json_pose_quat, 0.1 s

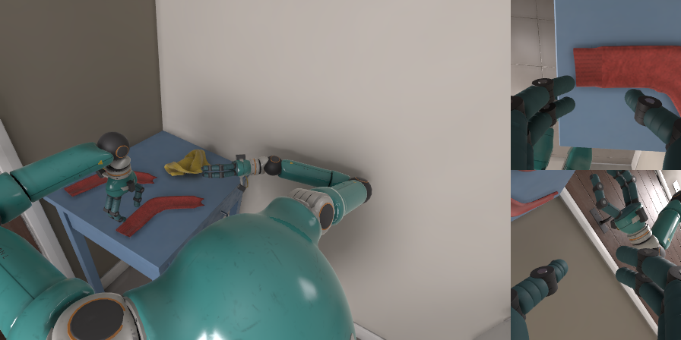R 425 -212 974, 51 86 -5, -73 47 51, 46, tips 0 -36 146, 12 27 147, -12 27 147. L 481 37 887, -1 -1 -100, 34 -94 1, 47, tips 0 37 146, 12 -28 147, -12 -28 147. Base. Camera -118 226 1530, 49 -63 -60, -70 -70 16
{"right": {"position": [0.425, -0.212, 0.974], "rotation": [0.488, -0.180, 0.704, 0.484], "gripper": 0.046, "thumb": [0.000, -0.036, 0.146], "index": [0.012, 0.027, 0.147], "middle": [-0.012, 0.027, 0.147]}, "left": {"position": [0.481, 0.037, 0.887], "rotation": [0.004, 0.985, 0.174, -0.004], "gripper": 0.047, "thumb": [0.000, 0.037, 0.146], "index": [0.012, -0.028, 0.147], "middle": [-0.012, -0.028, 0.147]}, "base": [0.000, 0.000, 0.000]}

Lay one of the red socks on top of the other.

{"right": {"rotation": [0.489, -0.179, 0.703, 0.485], "gripper": 0.039, "thumb": [0.000, -0.034, 0.146], "index": [0.012, 0.024, 0.147], "middle": [-0.012, 0.024, 0.147]}, "left": {"position": [0.482, 0.038, 0.888], "rotation": [0.004, 0.984, 0.177, -0.002], "gripper": 0.041, "thumb": [0.000, 0.035, 0.145], "index": [0.012, -0.026, 0.146], "middle": [-0.012, -0.026, 0.146]}}
